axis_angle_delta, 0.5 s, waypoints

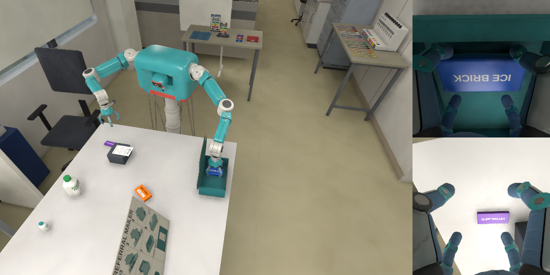R 453 -230 1019, -1 -1 -100, 68 74 -1, 88, tips 0 -51 123, 51 0 123, 0 51 123, -50 0 123. L 482 576 909, 0 1 -100, -86 52 0, 92, tips 0 53 123, 53 0 123, 0 -52 123, -52 0 123. Base. Camera 1326 841 2097, -66 -26 -71, -39 92 2

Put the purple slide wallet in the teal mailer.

right position: 8.7 3.1 -5.1; rotation: 0.21 -0.34 0.92 2.0; gripper: 8.9; thumb: 0.0 0.0 0.0; index: 0.0 0.0 0.0; middle: 0.0 0.0 0.0; ring: 0.0 0.0 0.0
left position: -2.1 0.1 8.7; rotation: 0.33 0.91 0.25 0.3; gripper: 9.1; thumb: 0.0 -0.1 0.0; index: -0.2 0.0 0.0; middle: 0.0 -0.1 0.0; ring: -0.1 0.0 0.0
base: 0.0 0.0 -0.1
